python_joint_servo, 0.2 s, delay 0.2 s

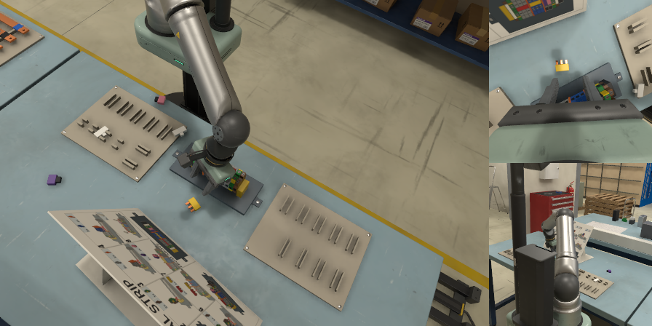R joints -40 51 20 71 -35 66 -90, 497 456 74, 21 -19 -96, -37 -92 10, 47. Torso joints 478. Base. Camera 811 676 840, -48 -18 -86, -52 85 12
arm.servo_j([-0.692, 0.895, 0.343, 1.231, -0.614, 1.146, -1.566])
arm.gripper.move(0.047)
torso.move(0.478)
base.move(0.000, 0.000, 0.000)

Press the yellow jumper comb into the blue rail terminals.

arm.servo_j([-0.578, 0.985, 0.425, 1.173, -0.506, 1.057, -1.669])
